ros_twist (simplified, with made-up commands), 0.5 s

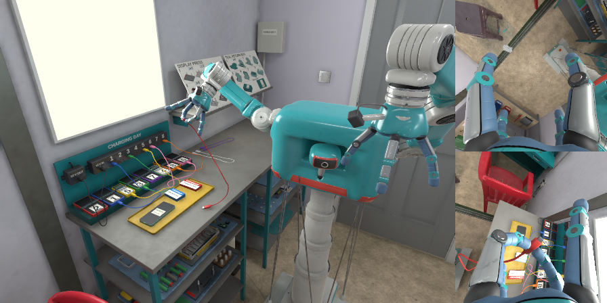R 381 -425 421, 66 -28 -70, -40 -91 -2, 7, tips 0 -10 110, 83 0 119, 0 10 110, -78 0 121. L 538 218 488, 0 -1 -100, 0 -100 1, 126, tips 0 73 123, 73 0 123, 0 -73 123, -73 0 123. Base. Camera 1077 224 741, -75 -50 -42, -55 83 -2

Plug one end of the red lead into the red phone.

right_twist: {linear: {x: -0.002, y: 0.000, z: 0.001}, angular: {x: 0.00, y: 0.00, z: 0.00}}
right_gripper: {position: 0.000}
right_thumb: {thumb_x: 0.000, thumb_y: 0.000, thumb_z: 0.000}
right_index: {index_x: 0.000, index_y: 0.000, index_z: 0.000}
right_middle: {middle_x: 0.000, middle_y: 0.000, middle_z: 0.000}
right_ring: {ring_x: 0.000, ring_y: 0.000, ring_z: 0.000}
left_twist: {linear: {x: -0.002, y: 0.000, z: 0.001}, angular: {x: 0.00, y: 0.00, z: 0.00}}
left_gripper: {position: 0.126}
left_thumb: {thumb_x: 0.000, thumb_y: 0.000, thumb_z: 0.000}
left_index: {index_x: 0.000, index_y: 0.000, index_z: 0.000}
left_middle: {middle_x: 0.000, middle_y: 0.000, middle_z: 0.000}
left_ring: {ring_x: 0.000, ring_y: 0.000, ring_z: 0.000}
cmd_vel: {linear: {x: 0.133, y: 0.000}, angular: {z: 0.000}}
